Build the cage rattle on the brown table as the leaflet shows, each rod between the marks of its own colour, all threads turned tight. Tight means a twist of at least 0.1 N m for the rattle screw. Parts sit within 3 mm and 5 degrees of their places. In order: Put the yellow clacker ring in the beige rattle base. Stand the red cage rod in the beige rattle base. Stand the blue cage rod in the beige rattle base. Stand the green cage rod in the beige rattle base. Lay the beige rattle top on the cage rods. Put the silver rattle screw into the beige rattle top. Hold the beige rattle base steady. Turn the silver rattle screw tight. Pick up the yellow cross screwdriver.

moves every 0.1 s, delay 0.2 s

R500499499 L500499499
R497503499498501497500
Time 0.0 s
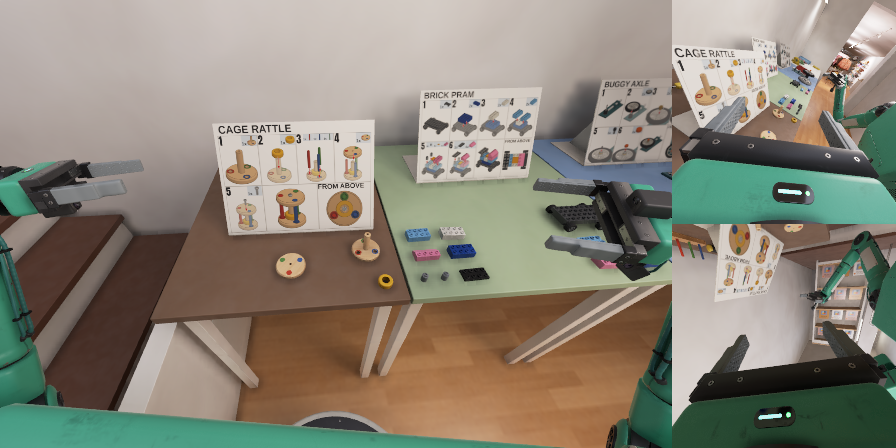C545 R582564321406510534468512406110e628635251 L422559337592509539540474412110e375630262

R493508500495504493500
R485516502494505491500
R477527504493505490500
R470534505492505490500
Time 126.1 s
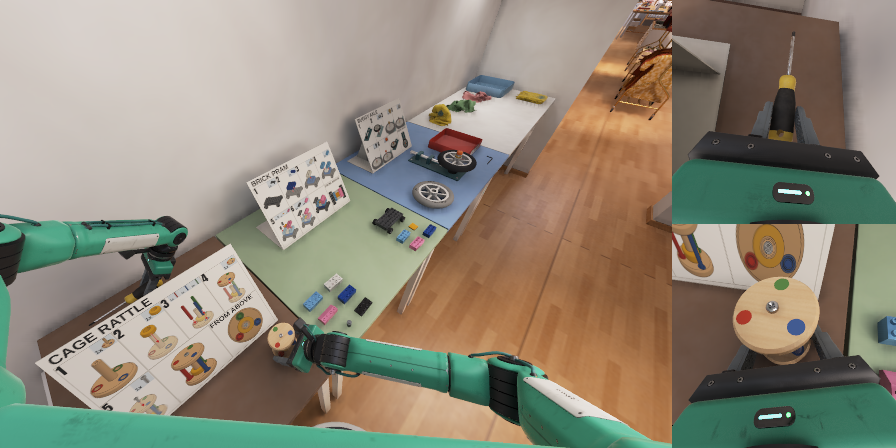C545 R466699319426561529536500593075e591643278 L357667350450577460437499578033e366569302

L511447488504508494500e476474468
L512449487503509494500e480478467
L515448487503510494500e482482466
L518450486504510493500
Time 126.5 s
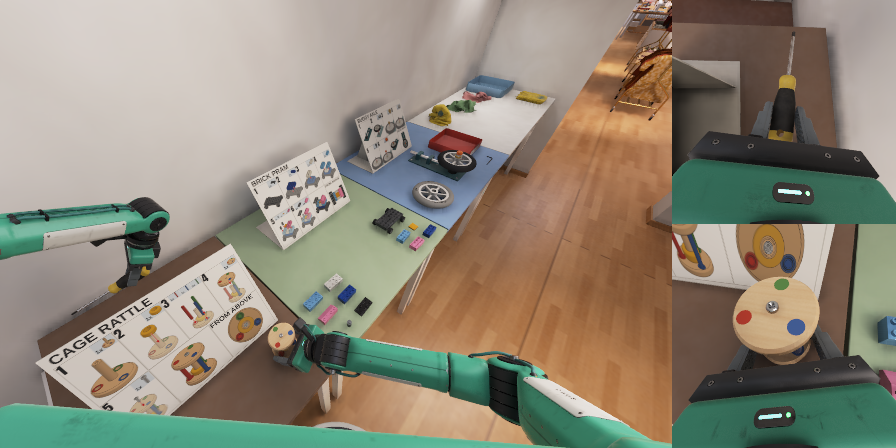C545 R466700319426561529536500593075e591643278 L361648346452583470446499584033e355558286

L521452484504510493500
L524454483503511492500
L528456482503512492500
L533459481503512491500
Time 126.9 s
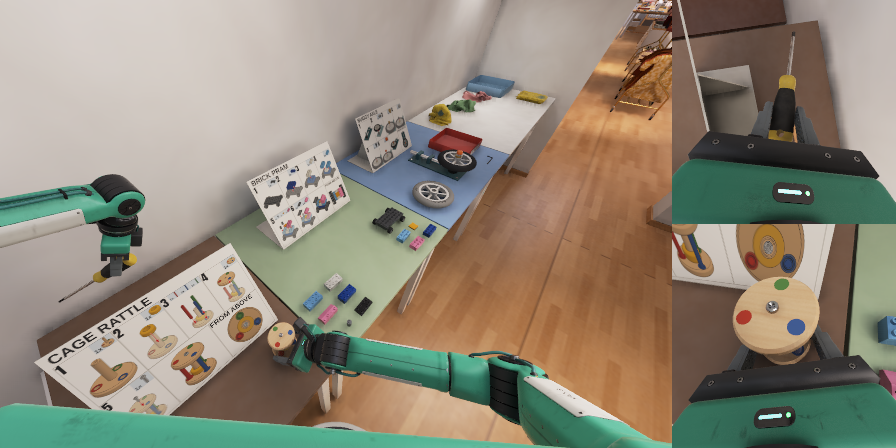C545 R466699319426561529536500593075e592643278 L370627340458589483460499592033e348554270

L537462481502513490500
L540466481502513490500
L544470481502513490500
L547474481501513490500e500494499
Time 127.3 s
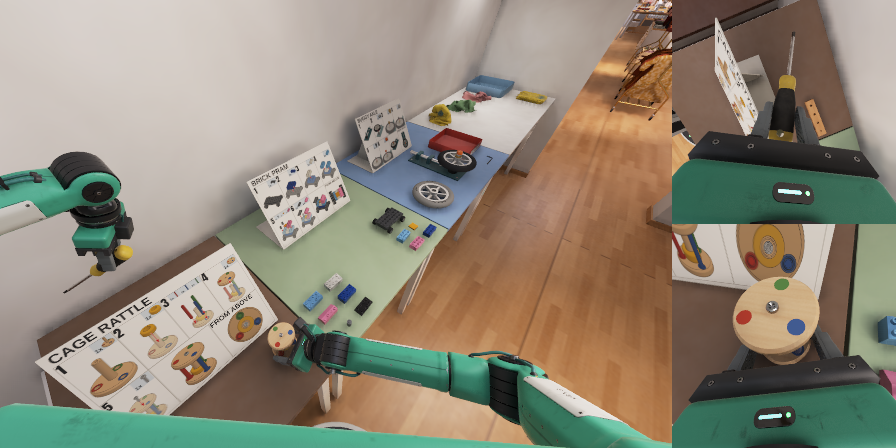C545 R466699319426561529536500593075e592643278 L387609331470595495480499598033e345554261

L550476481500513489500e501492504
L552480481500514489500e503489508
L553484482500514489500e504489512
L554486483499514489500e506489518
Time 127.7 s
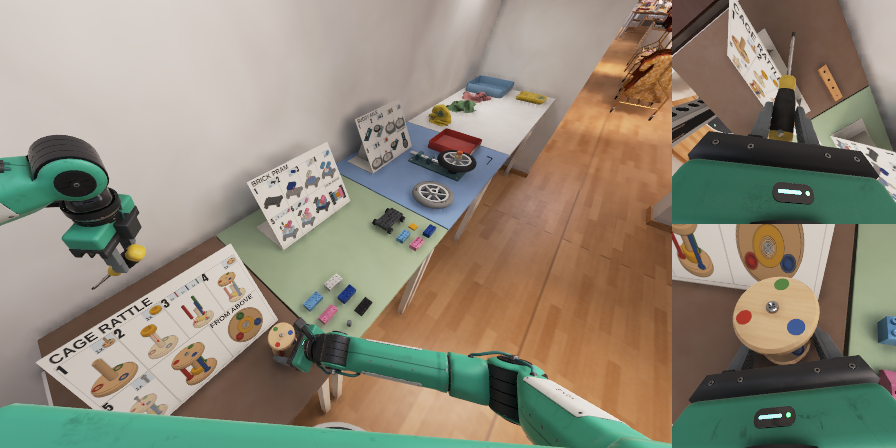C545 R466699319426561529536500593075e591643278 L408600323485599501500499600033e345551262

L556488484498514488500
L557491485497514488500
L557494485497514488500
L555497487497515488500
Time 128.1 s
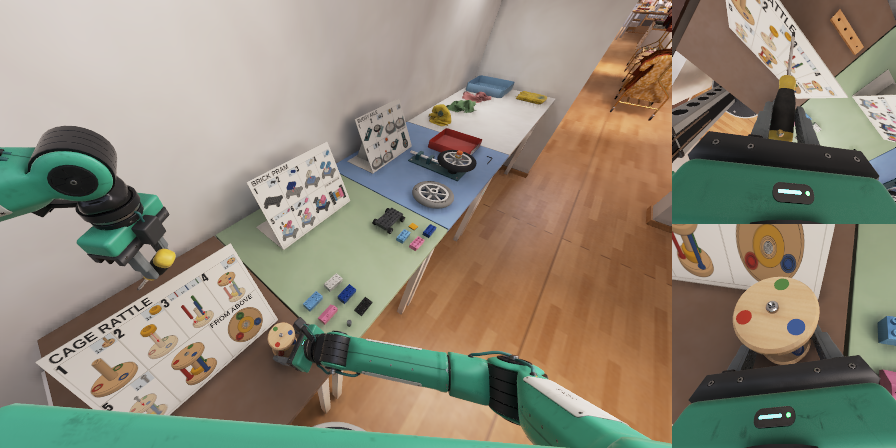C545 R466699319426561529536500593075e591643278 L432596316502600500521500598033e348546271

L551500488496515488500e514489529
L548503490495515488500e514492529
L544505492495515488500e517495529
L540509495494515488500
